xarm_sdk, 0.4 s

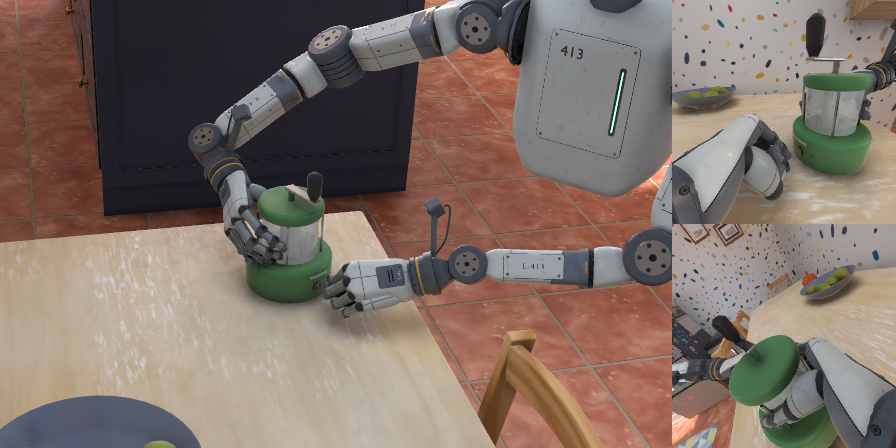R 327 -366 831, -17 90 -40, 98 19 0, 85, tips 15 -6 125, 21 94 126, 4 94 125, -11 94 122, -28 106 101. L 350 -270 768, -8 -71 -70, -82 45 -36, 0, tips 21 -44 81, 17 -51 124, 6 -44 75, -10 -40 66, -22 -38 60. Camera 1621 402 1747, -76 -40 -51, -50 87 6
right.set_servo_cartesian([327.5, -365.6, 831.4, 179.9, -66.1, 100.8])
right.set_gripper_position(754)
right.move_thumb(15.0, -6.1, 124.5)
right.move_index(21.3, 93.7, 125.7)
right.move_middle(4.1, 94.3, 125.4)
right.move_ring(-11.2, 94.3, 121.7)
right.move_little(-28.4, 105.9, 101.3)
left.set_servo_cartesian([349.8, -269.7, 767.7, -152.9, -38.0, -136.0])
left.set_gripper_position(0)
left.move_thumb(21.1, -44.3, 80.8)
left.move_index(16.9, -50.6, 124.0)
left.move_middle(5.8, -43.5, 74.8)
left.move_ring(-10.2, -40.3, 66.0)
left.move_little(-22.3, -38.3, 60.1)

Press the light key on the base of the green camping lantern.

right.set_servo_cartesian([327.6, -364.8, 830.3, 181.4, -66.3, 99.4])
right.set_gripper_position(614)
right.move_thumb(15.1, 23.6, 126.5)
right.move_index(20.4, 76.7, 125.7)
right.move_middle(4.1, 85.3, 124.4)
right.move_ring(-12.2, 90.7, 121.9)
right.move_little(-28.4, 103.6, 102.8)
left.set_servo_cartesian([346.0, -283.1, 767.4, -153.0, -38.0, -135.9])
left.move_thumb(21.0, -44.4, 80.9)
left.move_index(14.1, -50.1, 123.4)
left.move_middle(5.7, -43.5, 74.7)
left.move_ring(-10.3, -40.3, 65.9)
left.move_little(-21.9, -38.2, 60.3)
